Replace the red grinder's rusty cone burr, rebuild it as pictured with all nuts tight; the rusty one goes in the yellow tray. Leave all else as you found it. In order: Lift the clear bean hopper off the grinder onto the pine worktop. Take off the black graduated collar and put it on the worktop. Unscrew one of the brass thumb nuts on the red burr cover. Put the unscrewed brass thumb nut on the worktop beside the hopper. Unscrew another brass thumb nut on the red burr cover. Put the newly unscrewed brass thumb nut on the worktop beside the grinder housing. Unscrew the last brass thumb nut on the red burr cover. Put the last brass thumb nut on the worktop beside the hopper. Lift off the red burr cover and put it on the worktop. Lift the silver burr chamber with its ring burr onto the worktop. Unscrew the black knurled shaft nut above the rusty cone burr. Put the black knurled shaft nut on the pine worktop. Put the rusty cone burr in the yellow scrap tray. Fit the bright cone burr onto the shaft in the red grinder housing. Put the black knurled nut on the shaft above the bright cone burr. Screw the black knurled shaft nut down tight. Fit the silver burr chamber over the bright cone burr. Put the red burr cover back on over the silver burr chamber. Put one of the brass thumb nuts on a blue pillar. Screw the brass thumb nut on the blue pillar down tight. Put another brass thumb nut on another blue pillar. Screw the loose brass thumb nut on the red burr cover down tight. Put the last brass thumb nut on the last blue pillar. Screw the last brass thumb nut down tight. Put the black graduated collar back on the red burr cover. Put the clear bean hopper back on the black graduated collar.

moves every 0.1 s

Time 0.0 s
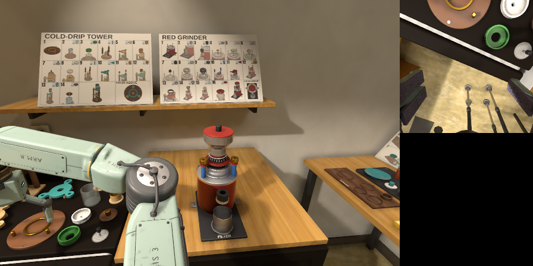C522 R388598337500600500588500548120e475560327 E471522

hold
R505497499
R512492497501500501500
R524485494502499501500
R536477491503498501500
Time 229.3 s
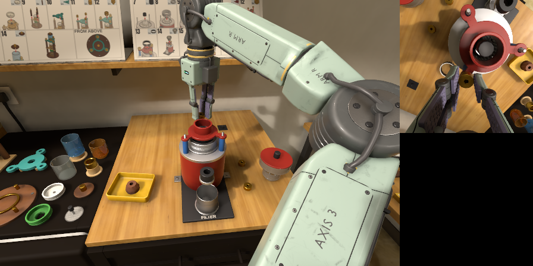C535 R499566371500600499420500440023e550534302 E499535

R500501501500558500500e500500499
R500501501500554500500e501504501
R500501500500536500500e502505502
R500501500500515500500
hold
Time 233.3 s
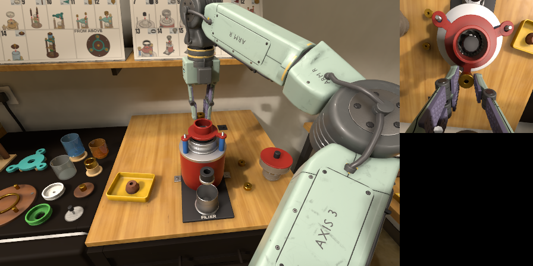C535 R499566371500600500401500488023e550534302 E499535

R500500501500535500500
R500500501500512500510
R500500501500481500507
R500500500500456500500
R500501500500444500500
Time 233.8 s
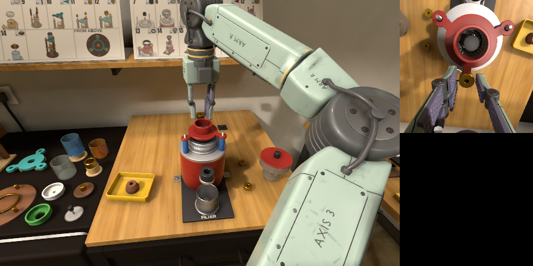C535 R499566371500600499405500468030e550537304 E499535

R500501500500442500500
R500500500500442500500
R500500500500442500500
R500500500500443500500e500504502
R500500500500443500500
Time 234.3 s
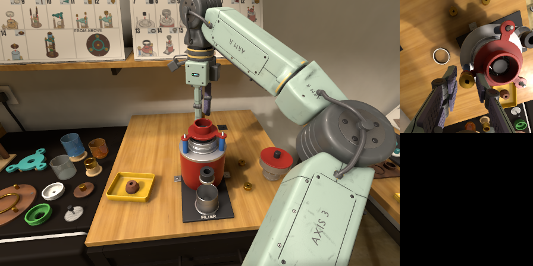C535 R499566371500600500481500402030e551543308 E499535

R500499499500442500500e500497498
R500500500500442500500
R500500500500442500500e500496498
R499501500500442500500e500498499
R500500500500442500500
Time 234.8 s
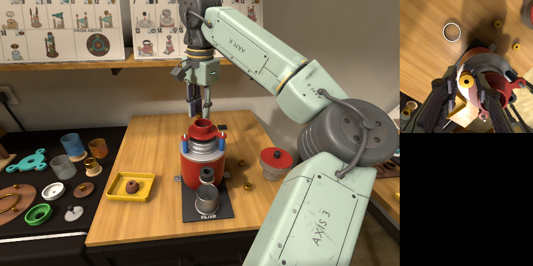C535 R499566371500600500576500435030e551543307 E499535

R500500500500443500500e500500500
R500500501500443500500
R500499500500447500484
R500500500500464500500e500503502
R501501500500484500500
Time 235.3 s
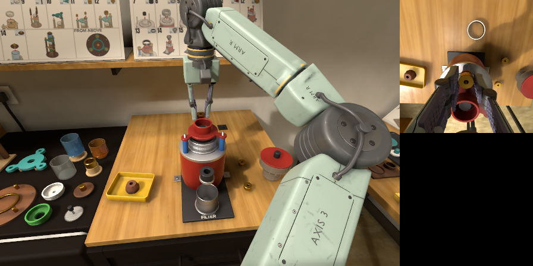C535 R499566371500600500599500514024e551545308 E499535

hold
hold
R500500500500524500500e500491495
R500500500500547500500
R500500500500556500500
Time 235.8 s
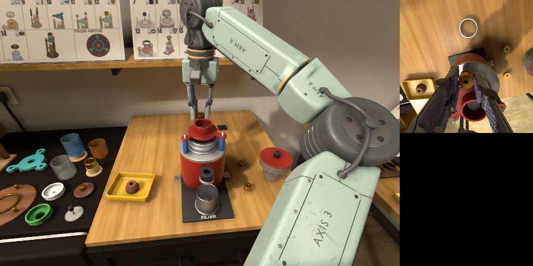C535 R499566371500600500596500472023e551542307 E499535

R500500500500558500500
R500500500500557500500
R499500500500558500500
R499500500500557500500e497490495
R499500500500558500500e498494497
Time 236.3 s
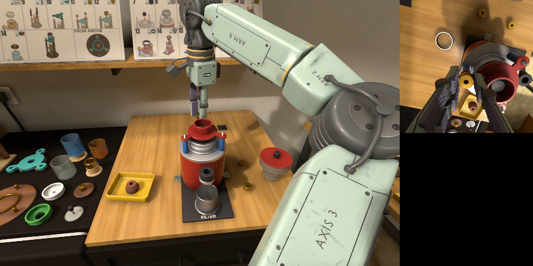C535 R499566371500600500524500403023e550535302 E499535

R499500500500558500500e499501501
R499500500500559500500
R499500501500557500500e499501502
R499500501500558500500
R500500501500557500500e501503502
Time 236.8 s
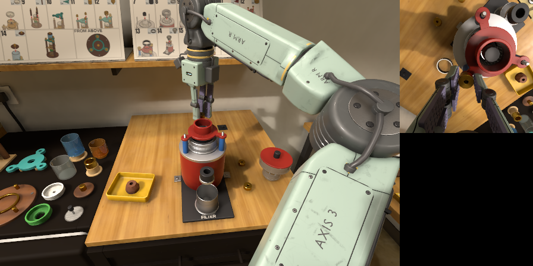C535 R499566370501600499428500431023e550534302 E499535

R500500501500558500500
R500500501500559500500e501503501
R500500501501555500500
R500500501501536500500
R500500501501513500510
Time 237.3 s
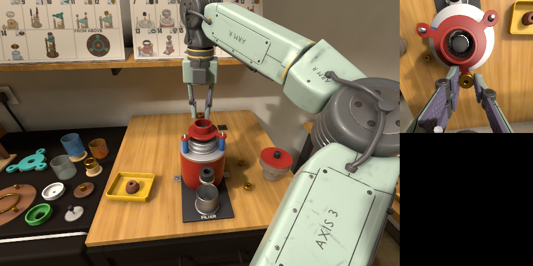C535 R499566371500600500400500509023e550533302 E499535

R500500501500481500507
R500500501500456500500
R501500500500443500500
R500500500500442500500
R500500500500442500500
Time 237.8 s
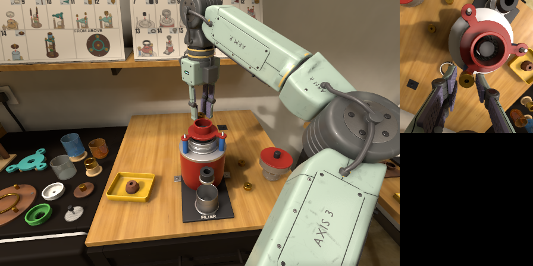C535 R499566371500600499427500432030e551539305 E499535

R500501500500443500500
R500500500500442500500e501510505
R500500500500442500500e500503502
R500500500500443500500
R500500500500442500500e500498499
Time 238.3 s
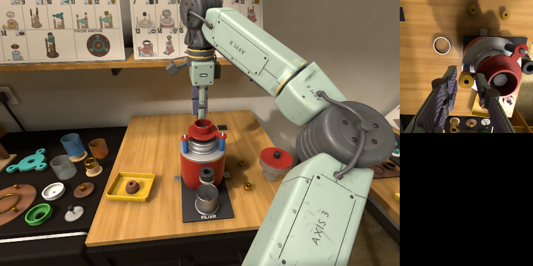C535 R499566371500600500523500403030e551544308 E499535

R500500500500443500500
R500500499500442500500e500498499
R499501500500443500500e500500500
R500500500500442500500e500500500
R500499500500442500500e500499499
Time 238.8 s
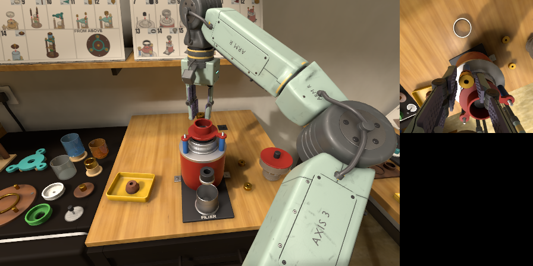C535 R499566371500600500592500462030e551544308 E499535

R500500500500446500484
R500500500500464500500
R500500500500488500500
R500500501500520500500
R500500500500544500500
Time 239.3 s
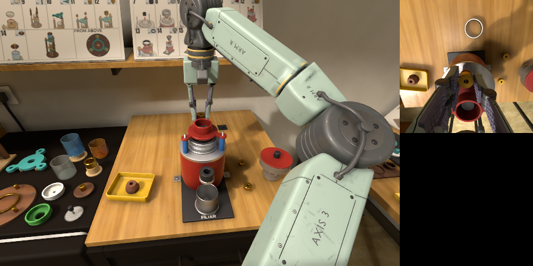C535 R499566371500600500600500493023e551544308 E499535

R500500500500556500500e499483490
R500500501500558500500
R500500501500558500500
R500500501500557499500
R500500501500558499500e497488494
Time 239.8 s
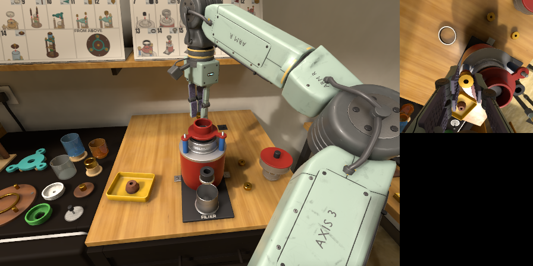C535 R499566371500600500544500410023e550536303 E499535

R500500501500558499500e498494497
R500500501500559500500e499498499
R500500501500558500500e499500500
R500500501500557500500e500503502
R500500501500557500500e500500501
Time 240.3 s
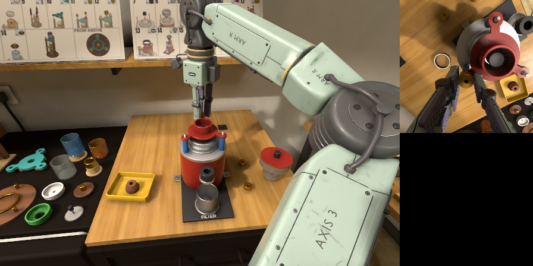C535 R499566371500600500451500413023e550535302 E499535

R500500501500557500500e500501501
R500500500500557500500e500499500
R501500500500557500500e500501501
R501500500500555500500e500499500
R501500500500536500500
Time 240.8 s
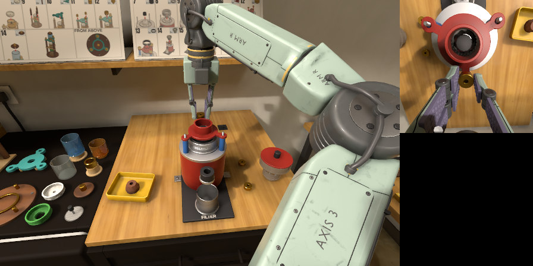C535 R499566371500600500400500503023e550535302 E499535

R500500500500517500500
hold
hold
R501500500500476500510
R501500500500453500507
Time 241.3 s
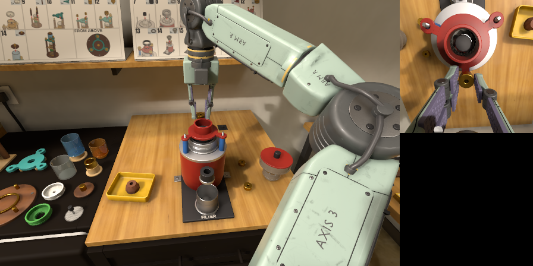C535 R499566371500600500401500488027e550535302 E499535

R500500500500443500500
R499500500500443500500
R499500500500442500500
R500500500500442500500
R501500500500441500500e500505504
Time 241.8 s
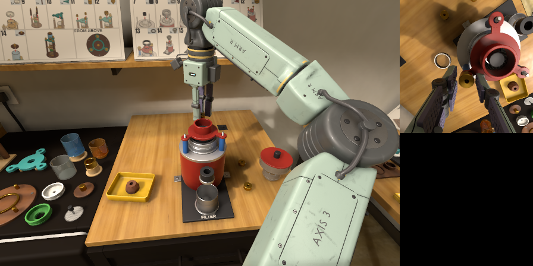C535 R499566371500600500462500408030e551543307 E499535

R500501500500443499500e499501501
R499500500500443499500e499499500
R499500500500442500500e500499499
R500500500500443500500
R501500500500442500500e500500500
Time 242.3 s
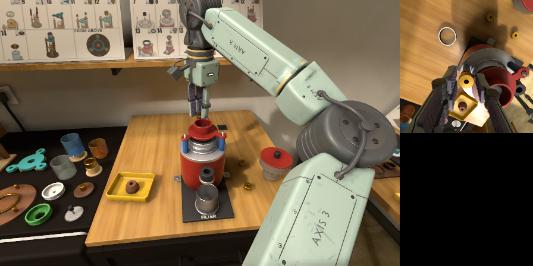C535 R499566371500600500552500414030e551544308 E499535

R500500500500442500500
R500499500500441500500e500498499
R500500500500442500500e500498499
R500500500500447500484
R500500500500465500500
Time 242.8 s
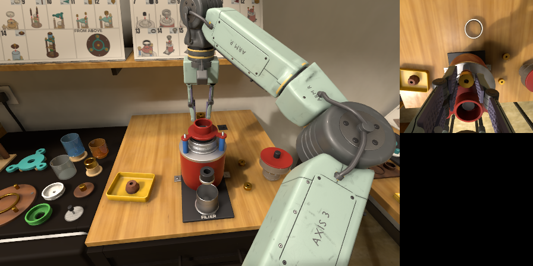C535 R499566371500600500600500508027e551544308 E499535

R500501500500489500500
R500500500500519500500
R500500500500544500500
R500500500500556500500
R500500500500557500500
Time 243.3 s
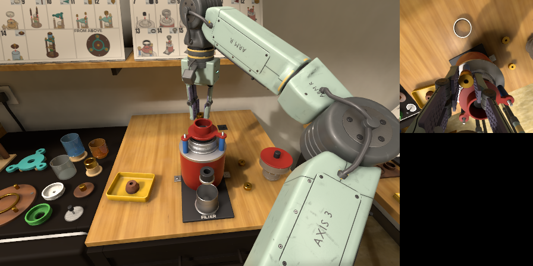C535 R499566371500600500588500453023e551542306 E499535

R500501500500557500500e497482491
R500501501500557500500
R500501501500558500500
R500501501500557500500e498494497
R500501501500557500500e499498499
